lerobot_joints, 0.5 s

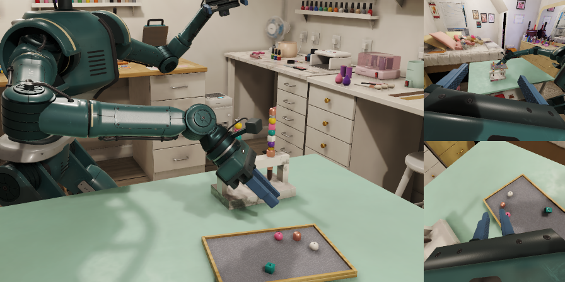R joints 66 69 -75 94 -129 45 44, 598 -411 84, 72 -5 -70, -7 -100 -1, 23. L joints 48 55 1 94 -51 82 -49, 450 288 421, 27 -96 -10, -94 -24 -22, 110. Torso joints 303. Base. Camera 569 -1219 470, -11 94 -32, 99 11 0
{"right_j1.pos": 65.9, "right_j2.pos": 68.6, "right_j3.pos": -75.3, "right_j4.pos": 94.5, "right_j5.pos": -128.8, "right_j6.pos": 44.9, "right_j7.pos": 43.7, "right_grip.pos": 21, "left_j1.pos": 48.5, "left_j2.pos": 55.2, "left_j3.pos": 0.7, "left_j4.pos": 93.5, "left_j5.pos": -50.9, "left_j6.pos": 82.3, "left_j7.pos": -49.3, "left_grip.pos": 100, "t1.pos": 302.8, "forward.pos": 0.0, "left.pos": 0.0, "turn_left.pos": 0.0}

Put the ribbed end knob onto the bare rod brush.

{"right_j1.pos": 63.9, "right_j2.pos": 65.1, "right_j3.pos": -75.2, "right_j4.pos": 87.5, "right_j5.pos": -132.9, "right_j6.pos": 43.3, "right_j7.pos": 47.4, "right_grip.pos": 21, "left_j1.pos": 48.5, "left_j2.pos": 55.2, "left_j3.pos": 0.7, "left_j4.pos": 93.5, "left_j5.pos": -50.8, "left_j6.pos": 82.3, "left_j7.pos": -49.3, "left_grip.pos": 100, "t1.pos": 302.9, "forward.pos": 0.0, "left.pos": 0.0, "turn_left.pos": 0.0}
